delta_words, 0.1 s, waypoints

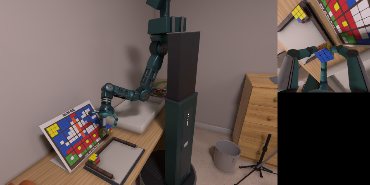R -228 516 722, -4 100 -8, 7 9 99, 45, tips 0 -31 152, 26 15 152, -27 16 152. Base. Camera 1443, -3 38 93, 100 7 0

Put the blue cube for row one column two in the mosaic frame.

R left 20 down 16 near 82 tipnear 1 ccw 1 tipright 3 close 14t500511496i486493495m514488494 B500500500
